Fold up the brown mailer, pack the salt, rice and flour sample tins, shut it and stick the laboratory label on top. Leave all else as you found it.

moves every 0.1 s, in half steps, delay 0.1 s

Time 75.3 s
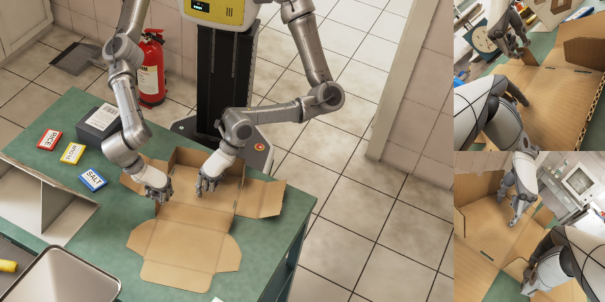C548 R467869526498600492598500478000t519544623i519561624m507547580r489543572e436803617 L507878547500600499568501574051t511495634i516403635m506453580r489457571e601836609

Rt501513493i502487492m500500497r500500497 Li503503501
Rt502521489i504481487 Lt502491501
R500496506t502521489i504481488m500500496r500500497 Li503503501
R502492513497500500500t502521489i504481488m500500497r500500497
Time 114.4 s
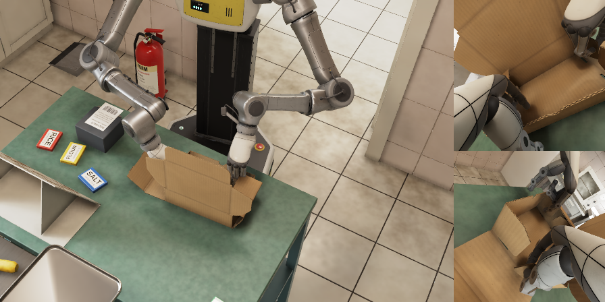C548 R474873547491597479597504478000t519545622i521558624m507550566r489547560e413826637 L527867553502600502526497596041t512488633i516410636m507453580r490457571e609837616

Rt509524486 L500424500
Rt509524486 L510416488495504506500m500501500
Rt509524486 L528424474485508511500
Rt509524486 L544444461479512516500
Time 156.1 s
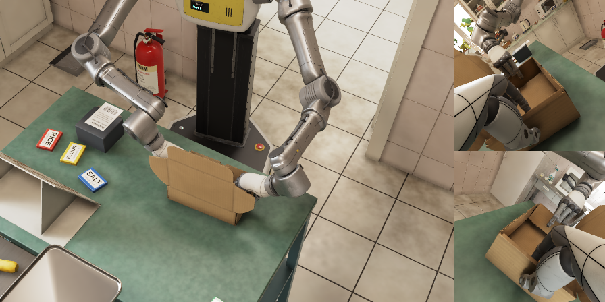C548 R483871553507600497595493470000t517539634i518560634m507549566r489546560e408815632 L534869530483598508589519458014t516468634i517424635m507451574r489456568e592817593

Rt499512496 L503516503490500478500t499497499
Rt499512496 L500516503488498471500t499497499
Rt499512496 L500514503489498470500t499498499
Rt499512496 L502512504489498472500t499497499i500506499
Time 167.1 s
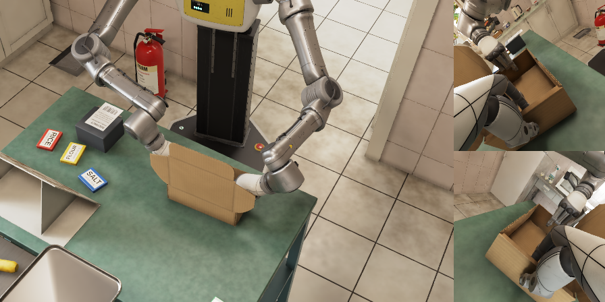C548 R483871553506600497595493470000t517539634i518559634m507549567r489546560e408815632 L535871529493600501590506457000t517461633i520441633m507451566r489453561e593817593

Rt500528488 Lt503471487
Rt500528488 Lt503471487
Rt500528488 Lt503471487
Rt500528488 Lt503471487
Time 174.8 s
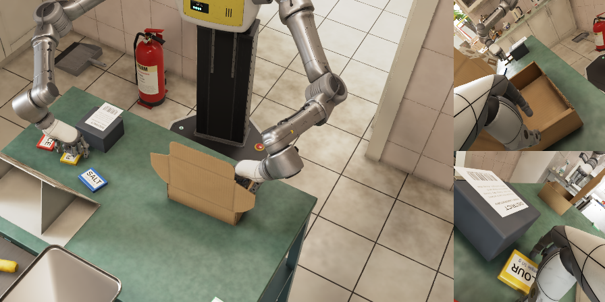C548 R393878578500600500597500474050t511505634i516595635m507547580r489544571e372809667 L534856530497600503590504457014t515471634i517429635m507453581r489456571e595812592

Rt502510500i500489500
Rt502510500i500495500
Rt499499500i500499500
Rt500504499i501493499m500500499r500500499
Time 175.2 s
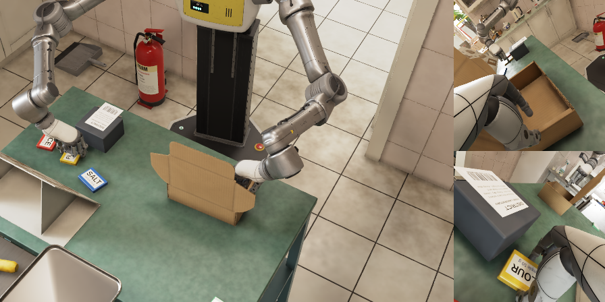C548 R393878578500600500597500474035t513515634i516586635m507547580r489544571e372809667 L534856530497600503590504457014t515471634i517429635m507453581r489456571e595812592

Rt500510498i502485498m500500496r500500497
Rt501516498i502483498
Rt500517498m500500497r500500497
Rt501519498i501483498m500500497r500500497
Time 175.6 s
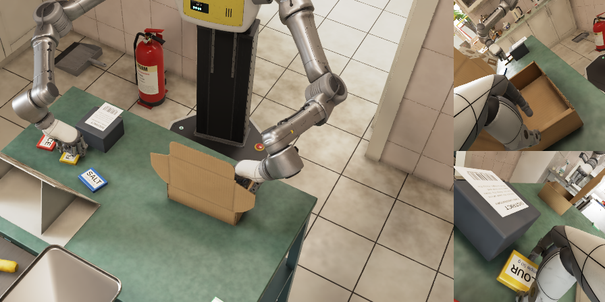C548 R393878578500600500597500474035t513514634i517583635m507547576r489544568e372809667 L534856530497600503590504457014t515471634i517429635m507453581r489456571e595812592

R502484501t501519498m500500497r500500497 L510492501
R502460501t501518498i501483497m500500497r500500497e494478495 L525480495
R502428501t501518498m500500497r500501497e486460498 L543468490
R504404501t501518498m500500497r500501497 L554462489
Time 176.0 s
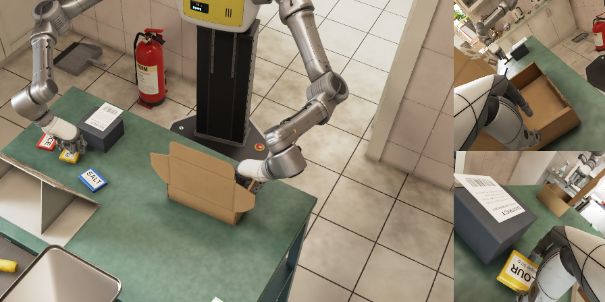C548 R393873578500600500597500474034t513515634i516584636m507547573r489544565e371807667 L537854529497600503590504457014t515471634i517429635m507453581r489456571e596811592

R510388501t501518498m500500497r500501497 L554462489
R514384499500502500500t501518497m500500497r500501498 L549464489
R517384496t501518497m500501498 L535474493
R518384494500502500500t501518497m500501498r500502499
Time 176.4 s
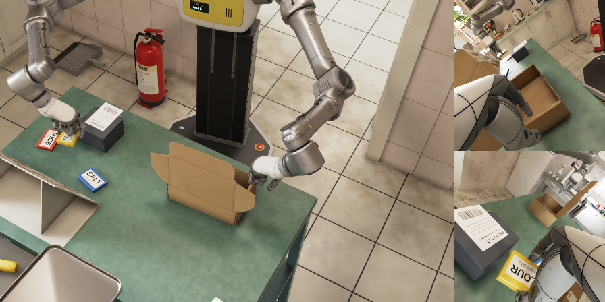C548 R395851578499600500596501473034t513515634i516583635m507548569r489545561e367797669 L547847526497600503590504457014t515471634i517429635m507453581r489456571e600806591

R524386494501502498500t501518498e499450483 L504496501
R532388493501504498500t501518498e501450480
R547398488t501518498e508456472
R568414482500504500500t501518498
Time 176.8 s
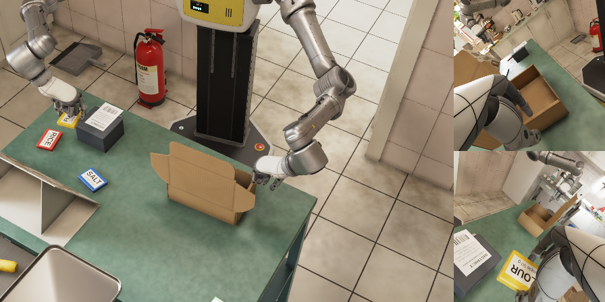C548 R400828576499600500596501471035t513515634i516583635m507548568r489547560e365786667 L548846526497600503590504457014t515471634i517429635m507453581r489456571e601805591

R587434475t501518498
R601458471500504500500t501518498
R608476469t501518497
R611490469498504499500t501518497e538502440
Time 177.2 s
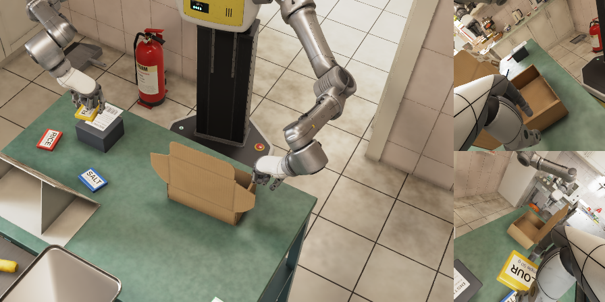C548 R418817570499600501595501469035t513515634i516583635m507548568r489547560e369781659 L548846526497600503590504457014t515471634i517429635m507453581r489456571e601805591

R611496469t501518497e542502439
R611498469498504499500t501518498
R611498469498504499500t501518498
R611498469498504499500t501518498
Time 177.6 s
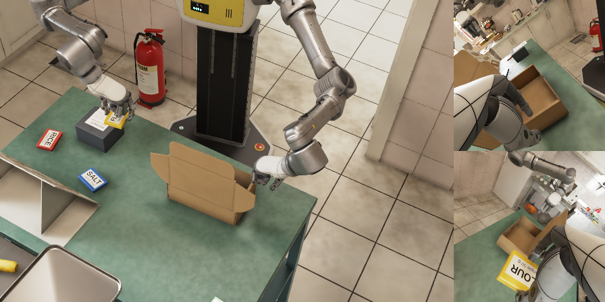C548 R441816563499600501594501466035t513515634i516583635m507548568r489547560e377781647 L548846526497600503590504457014t515471634i517429635m507453581r489456571e601806591

R611500469t501518498
R611498469498504499500t501518498
R608498469t501518498
R608498469497504500500t501518498e576498442
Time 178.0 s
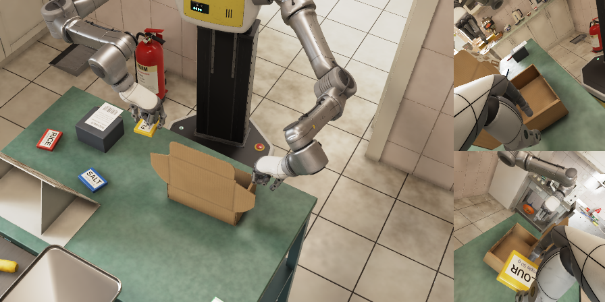C548 R464816556500600501593501464035t513515634i516583635m507548568r489547560e389782635 L548846526497600503590504457014t515471634i517429635m507453581r489456571e601805591

R608502469497504500500t501518497e578494446
R608504469t501518497e584498448
R605514469498504499500t501518497e586504452
R603530469498504499500t501518498
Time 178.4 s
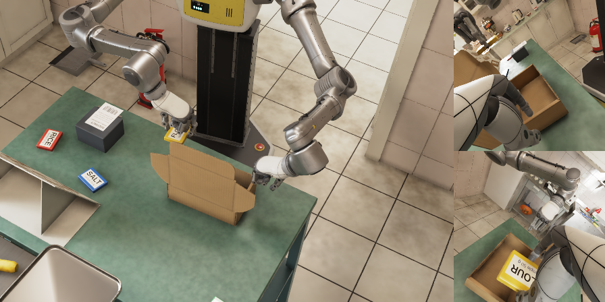C548 R486817549499600501593501462035t513515634i516583635m507548568r489547560e404781624 L549846526497600503590504457014t515471634i517429635m507453581r489456571e601805591

R589552473496504499500t501518498
R574574479496504499500t501518498
R551592486498504499500t501518498
R533602492498504499500t501518498
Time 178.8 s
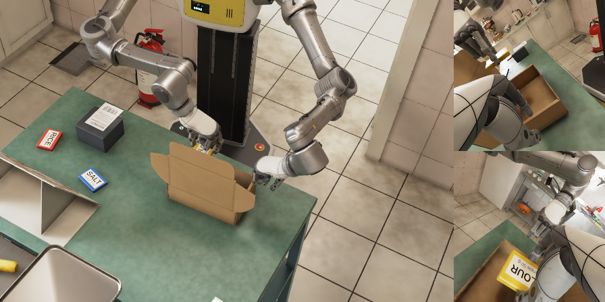C548 R504829544499600501592501460035t513515634i516583635m507548568r489547560e420785617 L549846526497600503590504457014t515471634i517429635m507453581r489456571e601805591

R520598496497504500500t501518498
R511586496t501518498
R508572499498502499500t501518498
R507558501498502499500t501518497e520530504
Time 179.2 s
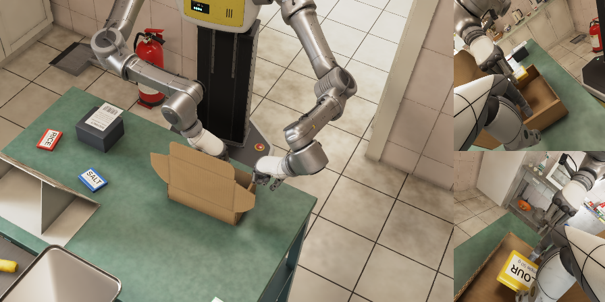C548 R509848542499600501591501458035t513515634i516583635m507548568r489547560e427796617 L548846526497600503590504457014t515471634i517429635m507453581r489456571e601805591

R504538501t501518497e514516502
Rt501518497
Rt501518498
Rt501518498
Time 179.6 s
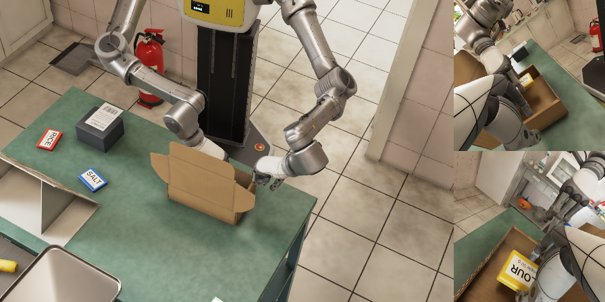C548 R510855542500600500590500457035t513515634i516583635m507548568r489547560e429800617 L548846526497600503590504457014t515471634i517429635m507453581r489456571e601805591

Rt501518498
Rt501518498
Rt501518498
R496498505t501518498
Rt501518498
R496496505t501518498
Rt501518497
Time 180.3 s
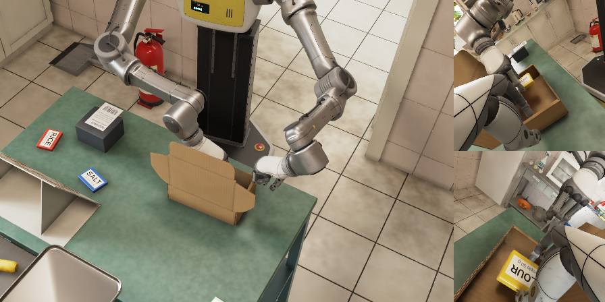C548 R509855542500600500590500457035t513515634i516583635m507548568r489547560e429800618 L548846526497600503590504457014t515471634i517429635m507453581r489456571e601805591

Rt501518497
R499502502t501518497
R499522502t501518498
R498546499t501518498
